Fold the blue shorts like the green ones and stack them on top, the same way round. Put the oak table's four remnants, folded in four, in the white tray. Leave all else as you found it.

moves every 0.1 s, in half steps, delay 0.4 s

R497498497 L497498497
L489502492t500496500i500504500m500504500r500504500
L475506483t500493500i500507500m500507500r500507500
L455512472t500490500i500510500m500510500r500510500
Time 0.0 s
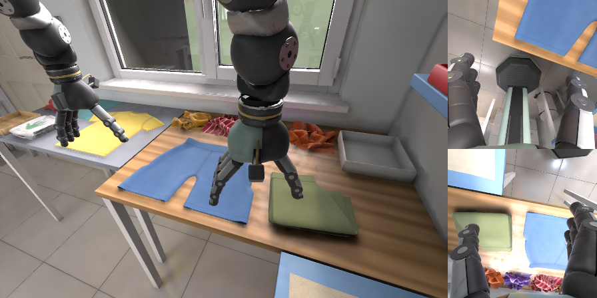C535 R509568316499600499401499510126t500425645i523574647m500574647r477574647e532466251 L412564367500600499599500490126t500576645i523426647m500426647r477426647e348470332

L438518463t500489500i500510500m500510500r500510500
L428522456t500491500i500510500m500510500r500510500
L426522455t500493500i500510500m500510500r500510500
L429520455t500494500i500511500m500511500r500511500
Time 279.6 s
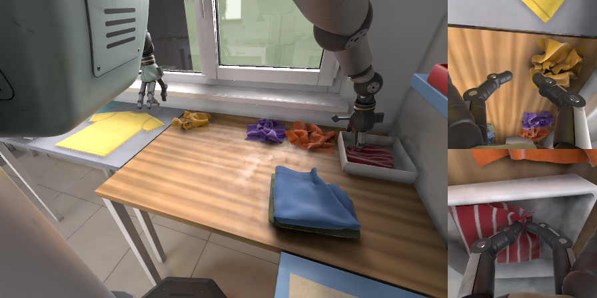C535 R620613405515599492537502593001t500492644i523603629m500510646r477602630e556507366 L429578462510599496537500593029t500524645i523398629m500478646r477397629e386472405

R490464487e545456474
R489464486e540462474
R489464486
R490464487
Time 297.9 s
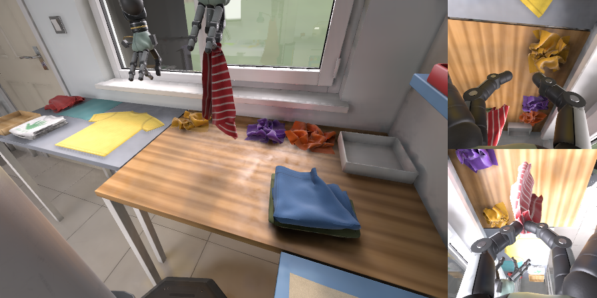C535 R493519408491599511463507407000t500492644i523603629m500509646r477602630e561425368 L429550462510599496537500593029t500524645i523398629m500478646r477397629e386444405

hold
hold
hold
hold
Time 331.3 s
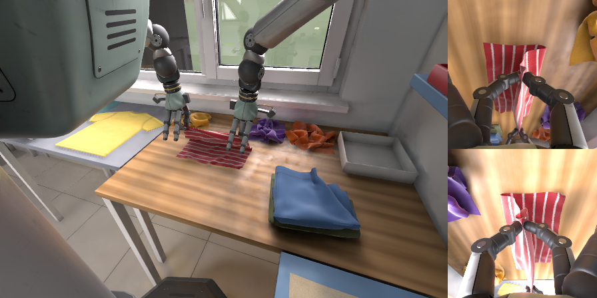C535 R513596410491599506463502407000t500492644i523603629m500509646r477602629e565478367 L458592430512599502536494593000t500508644i523398629m500491646r477397629e391480404

R507520518492500503500 L504520518
R499528499487498504500 L497528497499500501500
R489528475484498504500 L486530472494500503500
R483524458483498506500 L477526452494500503500
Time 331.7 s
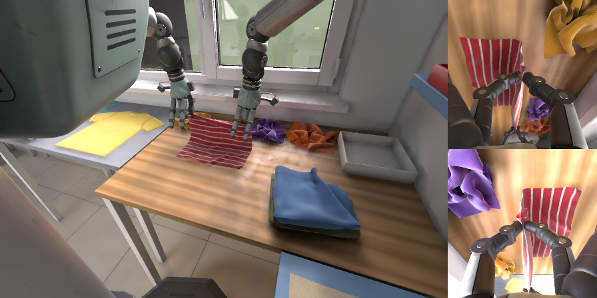C535 R517591420491599507463503407000t500492644i523603629m500509646r477602629e564476369 L463586441514599508535488593000t500508644i523398629m500491646r477397629e395478404

R482522453482498507500 L476524445494502503500
R482522456482498507500 L477526449493502501500
R484524462480498509500e477516517 L480532455492500503500e497512497
R487524467480498509500 L483534460492500503500e506514497
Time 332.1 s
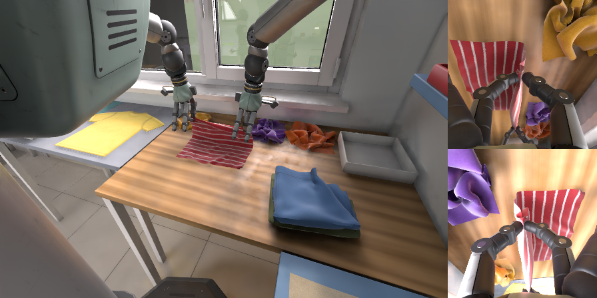C535 R517597420488599497464493407000t500492644i523603629m500509646r477602629e560479372 L463592442513599506535489593000t500508644i523398629m500491646r477397629e397482403

R490524473482498507500 L486532466492502503500e504522496
R490524473483498506500 L484532468494500503500
R490520473487498504500 L486530469496500501500
R490516476 L487526470
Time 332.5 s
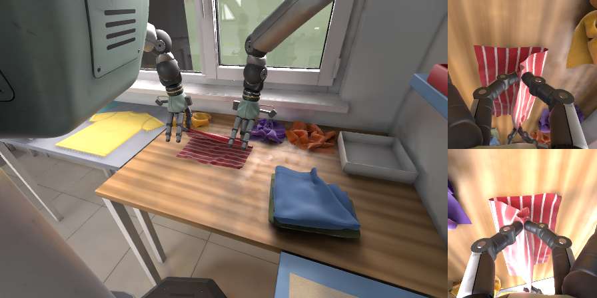C535 R513602411482597483467478408000t500492644i523603629m500509646r477602629e557483374 L458598431512599501536495593000t500508644i523398629m500491646r477397629e393484404

R493516479501500499500 L489524475
R494516483507500496500 L490520479
R496512487516502493500 L491516486
R496512490525504491500 L491514489
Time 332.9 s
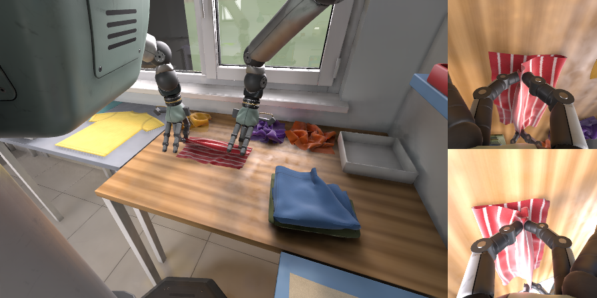C535 R511607405478593471469465411000t500492644i523603629m500509646r477602629e553487377 L456605424510599496537500593000t500508644i523398629m500491646r477397629e393488403

R497510494530504490500 L494510492
R499508496530502487500 L496506493
R499504496524502490500 L496504496
R497500497518502493500
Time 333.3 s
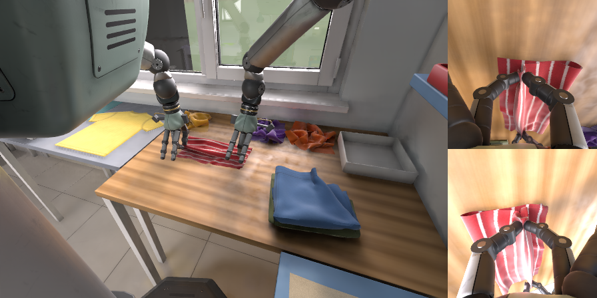C535 R510611402480595476468471410000t500492644i523603629m500509646r477602629e555489375 L454610420510599496537500593000t500508644i523398629m500491646r477397629e391492402

hold
R499498499504500499500
hold
hold
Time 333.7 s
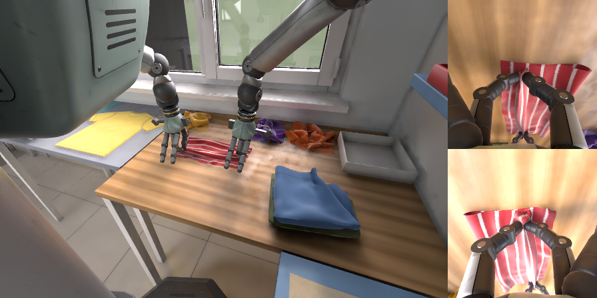C535 R510613401487599496465492407000t500492644i523603629m500509646r477602629e560489370 L454612418510599496537500593000t500508644i523398629m500491646r477397629e391493402

Rt500495501m500510501
hold
Rm500511501
R499498499m500512500
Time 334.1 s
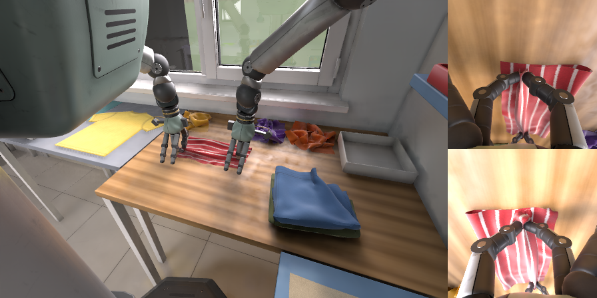C535 R509613401489599501464497407000t500492644i523603629m500509646r477602629e561489368 L454612419510599496537500593000t500508644i523398629m500491646r477397629e391493402

Rm500512500
Rm500512500
Rm500513500
hold
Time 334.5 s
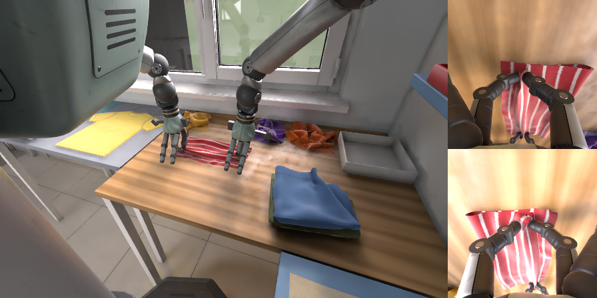C535 R510613401489599501464497407012t500488645i523603629m500518647r477602629e562489368 L453612419510599496537500593000t500508644i523398629m500491646r477397629e391493402

hold
hold
hold
hold
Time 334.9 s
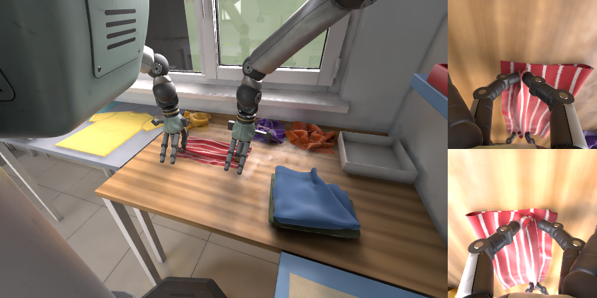C535 R510613401489599501464497407027t500487645i523603629m500532647r477602629e562489368 L453612419510599496537500593000t500508644i523398629m500491646r477397629e391493402

Lt500505501m500489501
Lm500490500
Lm500490501
Lm500488500
Lt500501500m500488501
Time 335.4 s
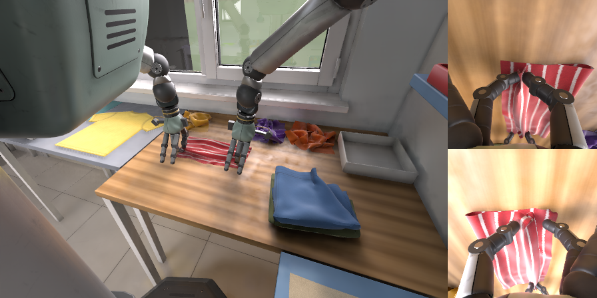C535 R510613401489599501464497407033t500487645i523603629m500538647r477602629e562489368 L454612419510599496537500593000t500508644i523398629m500491646r477397629e391493402

hold
hold
Lm500498500
hold
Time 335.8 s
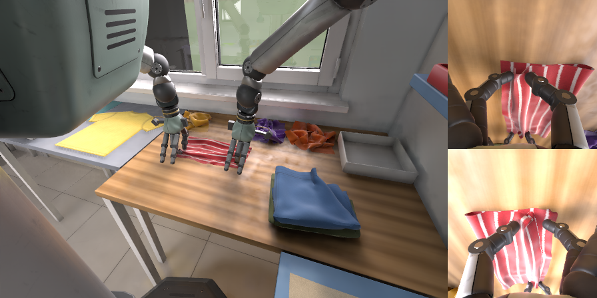C535 R510613401489599501464497407033t500487645i523603629m500538647r477602629e562489368 L454612419510599496537500593018t500513645i523398629m500478646r477397629e391493402

hold
R499490499501504499500t500484500m500490500 L497492497t500512500m500506500
R499480499501508499500 L497482497
R496468499503512500500 L496472499
R496464499504516499500t500493499 L496468496
R494468500503520497500 L496468496
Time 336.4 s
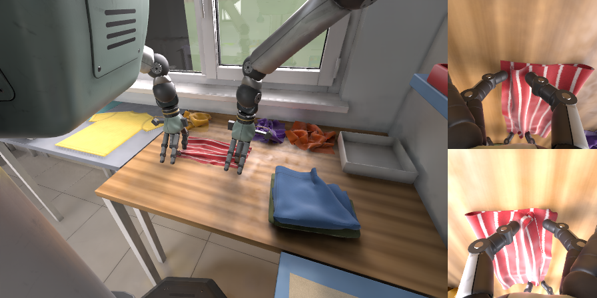C535 R510613401489599501464497407033t500487645i523603629m500538647r477602629e562489368 L454612419510599496537500593025t500513645i523398629m500471647r477397629e391493402

R494476500501522499500 L496468499
R493482504500526500500 L493470501
R490484504497530500500e493492510 L490472501
R486486506496530499500 L486474503
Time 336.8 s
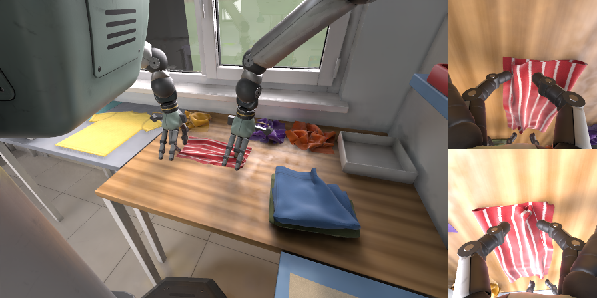C535 R509608402490599504456499410038t500472645i523603629m500528647r477602629e564487366 L453607418510599496537500593030t500524645i523398629m500476647r477397629e389490403

R483486509497530500500 L483476506
R483490509497532500500 L482476507
R482490510497532500500 L482474507
R482490510497532500500 L479476507
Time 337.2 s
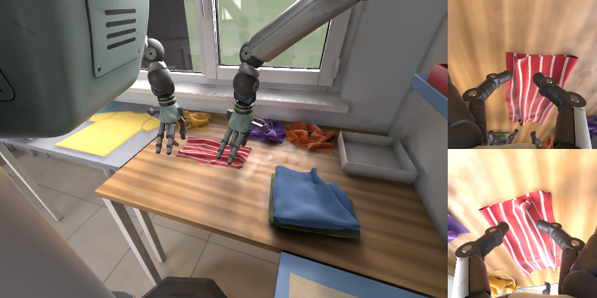C535 R508604402491600505439499421039t500471645i523603629m500528647r477602629e564485367 L452601419510599496537500593031t500525645i523398629m500477647r477397629e386485404

R480492511497532500500 L479478507
R480494511497532500500 L477478509
R479494513497530500500 L479478507
R479496510497530500500 L480478506
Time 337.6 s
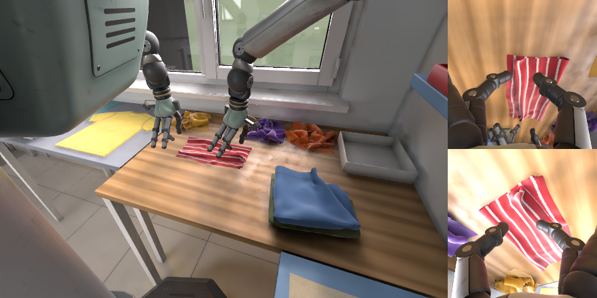C535 R505601405493600504422497437039t500471645i523603629m500528647r477602629e562486369 L448596421510599496537500593031t500525645i523398629m500477647r477397629e382482405

R477496511497532500500 L479478507503500500500
R480498511497532500500 L480480506
R477498511497532500500 L482480507504500499500
R477500511499532499500 L482478507504498499500
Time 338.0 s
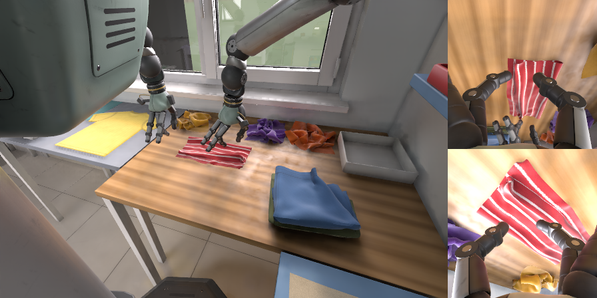C535 R501600408494600503410496458040t500471645i523603629m500528647r477602629e558487372 L444592423510599496537500593031t500525645i523398629m500477647r477397629e378478405

R476500513499530499500e472508520 L480480506504498499500
R476500513499530499500e472506520 L480482506504500499500
R475502511499532499500e470510518 L482480507506500497500e480482497
R476504513499532499500 L482480507
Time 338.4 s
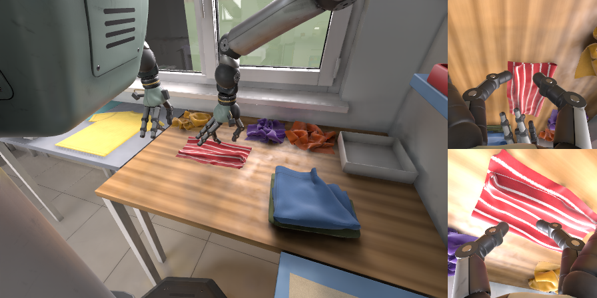C535 R497600411494600502402495481039t500471645i523603629m500528647r477602629e554490375 L440587425510599498537498593031t500525645i523398629m500477647r477397629e373475405

R473504513499532499500 L480482506504500499500
R472506514499532499500 L480482506504500499500
R472506514499530499500 L482482507504500499500
R477504511500524500500 L483486506504500499500
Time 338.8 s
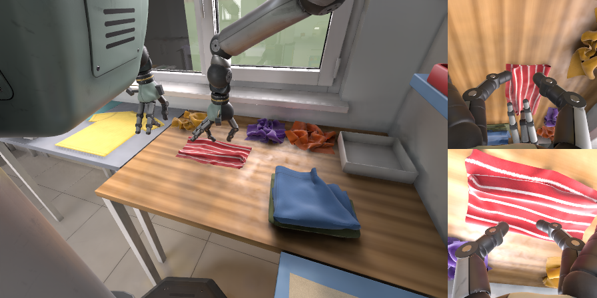C535 R491601414496600502400496505039t500471645i523603629m500528647r477602629e549491378 L436583427512599502536494593031t500525645i523398629m500477647r477397629e368471404

R483504506500518500500 L489490503
R493502501500510500500 L494492500
L499496499
R500498500
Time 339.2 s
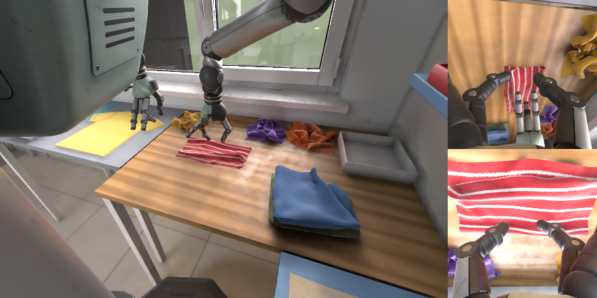C535 R486602417497600501404497528039t500471645i523603629m500528647r477602629e543495382 L432579429513599505536491593031t500525645i523398629m500477647r477397629e363469403

hold
R499500499
R499510499
R499520499
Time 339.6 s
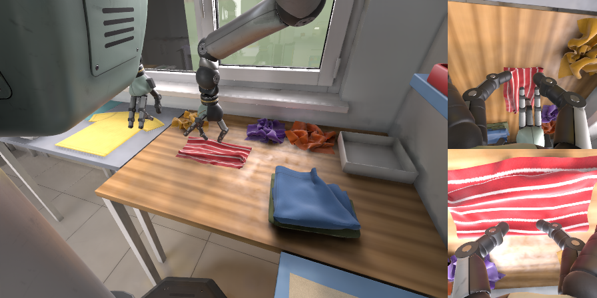C535 R484603418497600501407497537039t500471645i523603629m500528647r477602629e540496382 L431578429513599506536490593031t500525645i523398629m500477647r477397629e361468403

R499532499
R496538499
R497532500
R499524499
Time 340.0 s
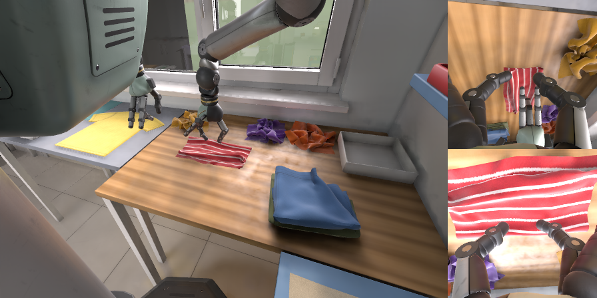C535 R483605418497600501407497537039t500471645i523603629m500528647r477602629e539497382 L431578429513599506536490593031t500525645i523398629m500477647r477397629e362468403

R500518497
R499514499
R499508499
hold
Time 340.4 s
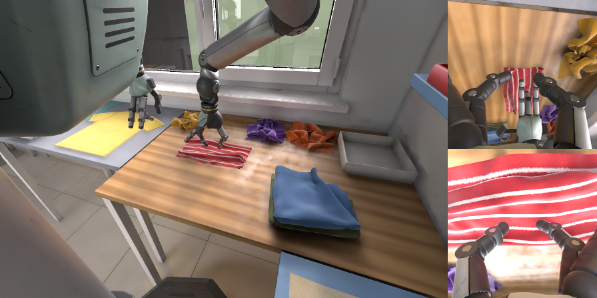C535 R483612419497600501407497537039t500471645i523603629m500528647r477602629e537501382 L431578429513599506536490593031t500525645i523398629m500477647r477397629e362468403

Rt500500501
hold
hold
Rt500516501m500492502
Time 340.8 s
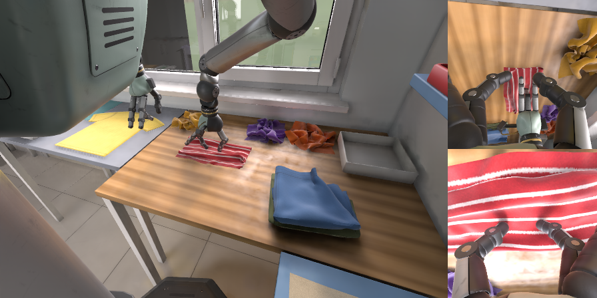C535 R483614419498600501407498537039t500471644i523603629m500528646r477602629e536502382 L431578429513599506536490593031t500525645i523398629m500477647r477397629e362468403

R500508497t500518499m500489499
R499508499t500519499m500487499
Rt500517497m500486497
Rm500487498
Rm500488497
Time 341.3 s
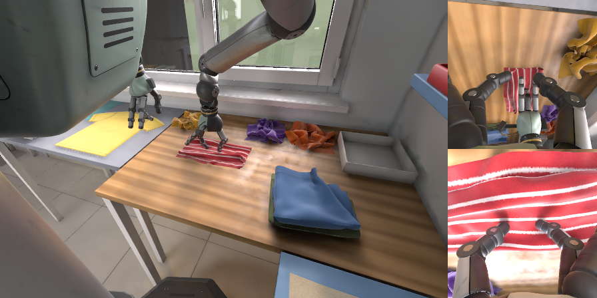C535 R483614419498600501407498537032t500475645i523603629m500525648r477602629e536502382 L431578429513599506536490593031t500525645i523398629m500477647r477397629e362468403

Rm500491498
hold
hold
hold
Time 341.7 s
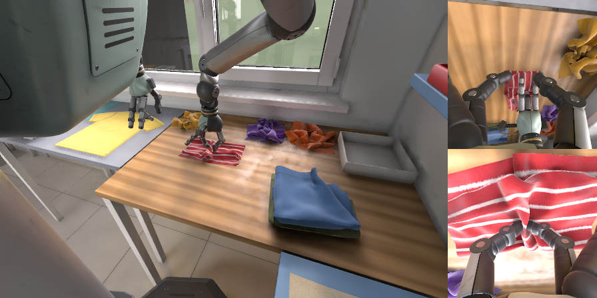C535 R483615419498600501407498537001t500493643i523603629m500511645r477602629e536503382 L431578429513599506536490593031t500525645i523398629m500477647r477397629e362468403

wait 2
R501502496
R501496496
R501484496e500486506
R501470496
R500458497
R501452496503500500500
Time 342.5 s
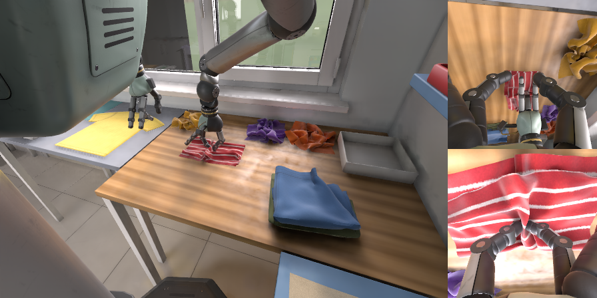C535 R483614419497600501407497537001t500492644i523603629m500510646r477602629e536502382 L431578429513599506536490593031t500525645i523398629m500477647r477397629e362468403

R501442496506500500500
R504434496506500500500
R506430497504500501500
R507428496504500501500
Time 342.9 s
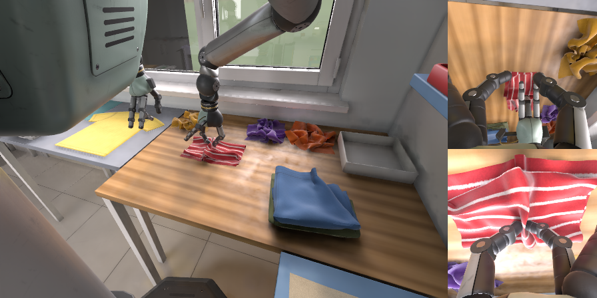C535 R483608419497600501407497537001t500492644i523603629m500510646r477602629e538499383 L431578429513599506536490593031t500525645i523398629m500477647r477397629e362468403

R508430494506500500500
R510430496507500499500e521460496
R514428494507502499500e521452496
R516428496506502500500e523440494
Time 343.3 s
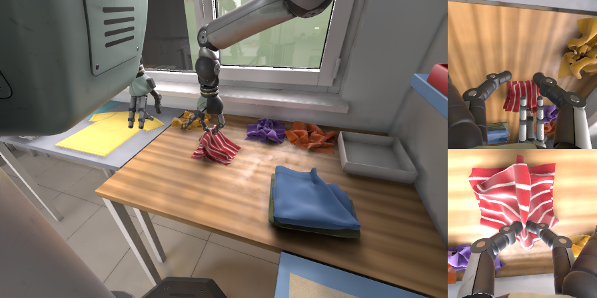C535 R484593418497600506407495536001t500492644i523603629m500510646r477602629e544492381 L431578429513599506536490593031t500525645i523398629m500477647r477397629e362468403

R514442494506500500500e517448494
R510458496e511472494
R506478497e506490497
hold
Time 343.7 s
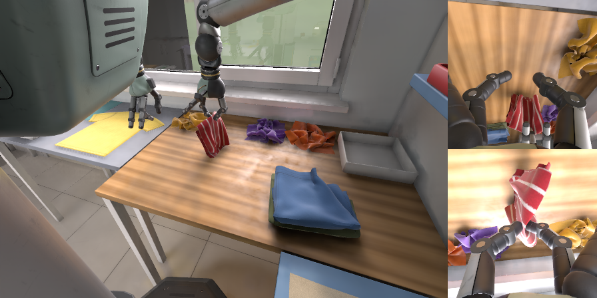C535 R487578418497599511407493537001t500492644i523603629m500510646r477602629e550483380 L431578429513599506536490593031t500525645i523398629m500477647r477397629e362468403

hold
hold
hold
R499498496
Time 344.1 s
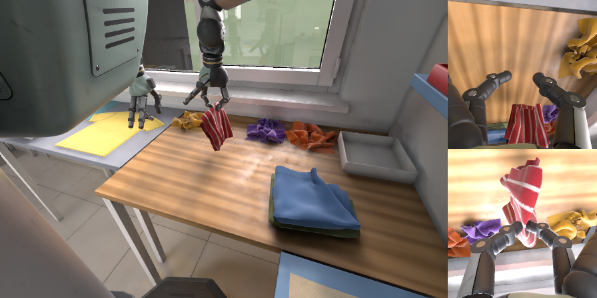C535 R489571418497599513407492536001t500492644i523603629m500510646r477602629e553476378 L431578429513599506536490593031t500525645i523398629m500477647r477397629e362468403

hold
hold
hold
hold
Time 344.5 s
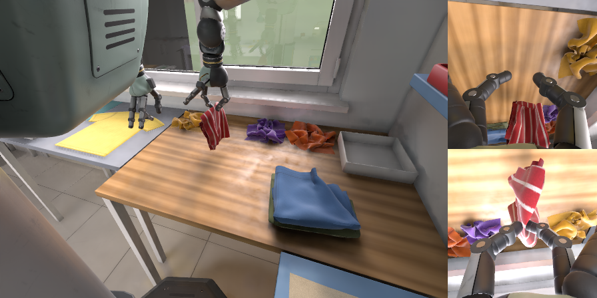C535 R489571418497599513407492536001t500492644i523603629m500510646r477602629e553476378 L431578429513599506536490593031t500525645i523398629m500477647r477397629e361468403

hold
hold
hold
hold
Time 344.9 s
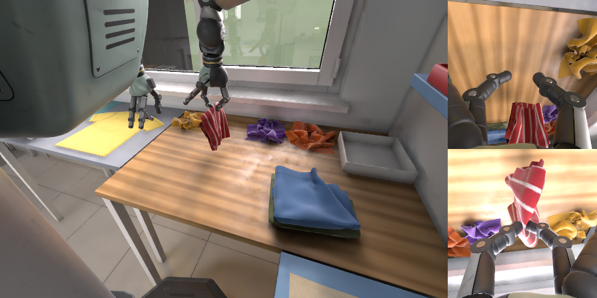C535 R489571418497599513407492536001t500492644i523603629m500510646r477602629e553476378 L431578429513599506536490593031t500525645i523398629m500477647r477397629e361468403

hold
hold
hold
hold
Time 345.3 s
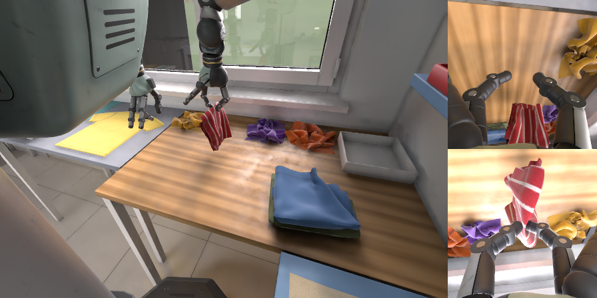C535 R489571418497599513407492536001t500492644i523603629m500510646r477602629e553476378 L431578429513599506536490593031t500525645i523398629m500477647r477397629e361468403

hold
hold
hold
hold
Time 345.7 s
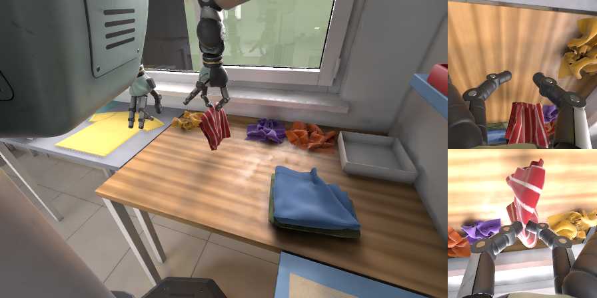C535 R489571418497599513407492536001t500492644i523603629m500510646r477602629e553476378 L431578429513599506536490593031t500525645i523398629m500477647r477397629e361468403

hold
hold
hold
hold
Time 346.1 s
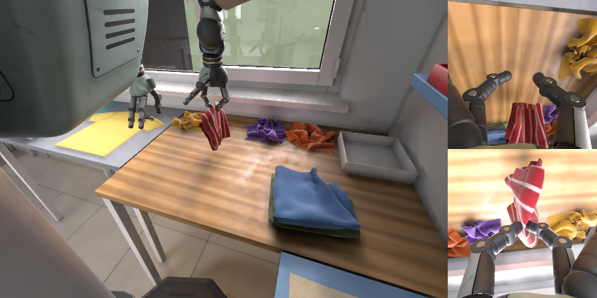C535 R489571418497599513407492536001t500492644i523603629m500510646r477602629e553476378 L431578429513599506536490593031t500525645i523398629m500477647r477397629e361468403

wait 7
R517494497501508499500e507486496
R538488496503516500500e521472484
R559484494504522501500e537476469
R576482491503528500500
